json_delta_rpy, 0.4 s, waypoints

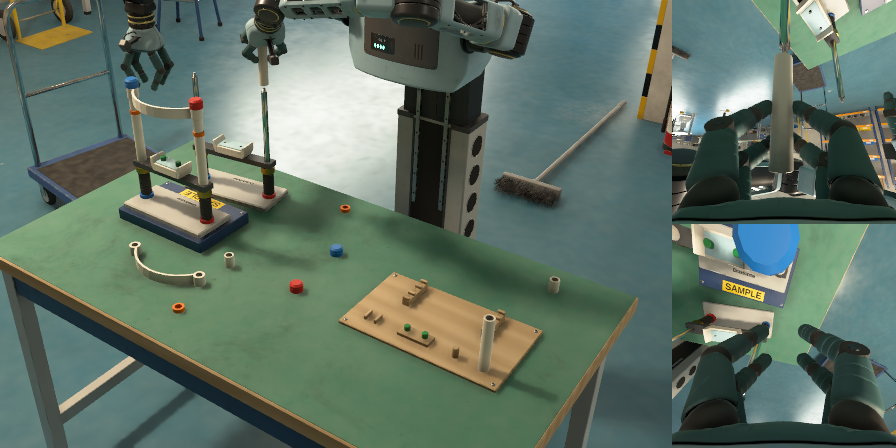R 429 -500 1051, 0 0 -100, 29 -96 0, 29, tips 18 -23 131, 19 23 131, -19 23 131, -19 -22 131. L 287 -271 1131, -43 -55 -72, 79 -61 -1, 16, tips 19 14 131, 19 -18 131, -19 -6 128, -19 6 128. Base. Camera 1662 934 1787, -69 -50 -52, -59 81 0

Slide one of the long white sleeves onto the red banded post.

{"right": {"position": {"x": 0.3, "y": 0.3, "z": 0.0}, "index": {"index_x": 0.0, "index_y": 0.1, "index_z": -0.1}, "middle": {"middle_x": 0.0, "middle_y": 0.3, "middle_z": 0.1}, "ring": {"ring_x": 0.0, "ring_y": -0.3, "ring_z": 0.1}}, "left": {"position": {"x": 1.0, "y": -0.6, "z": -12.0}, "rotation": {"roll": 0.4, "pitch": -0.1, "yaw": 0.0}, "grip": 0.01, "thumb": {"thumb_x": 0.0, "thumb_y": -11.0, "thumb_z": -4.1}, "index": {"index_x": 0.0, "index_y": 16.7, "index_z": -6.8}, "middle": {"middle_x": 0.0, "middle_y": 6.6, "middle_z": -3.0}, "ring": {"ring_x": 0.0, "ring_y": -6.7, "ring_z": -3.0}}}
